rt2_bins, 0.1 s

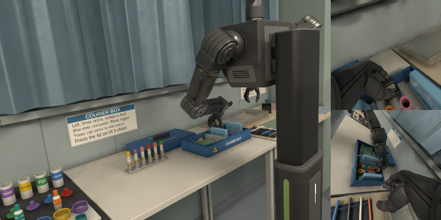R 301 -398 205, 0 1 -100, 70 72 0, 32, tips 13 17 105, 18 62 105, 4 62 105, -11 62 102, -23 63 92. L 427 -217 74, -1 -38 -92, -100 7 -2, 23, tips 12 -22 105, 18 -57 106, 4 -58 105, -10 -56 101, -23 -58 92. Base. Camera -464 921 473, 76 -63 -19, -65 -75 -10

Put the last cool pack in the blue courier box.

0 128 128 128 128 128 128 153 128 128 128 128 128 128 128 128 128 128 128 128 128 128 128 128 130 137 130 130 127 181 128 128 128 128 128 128 128 128 128 128 127 128 128 128 128 128 128 128
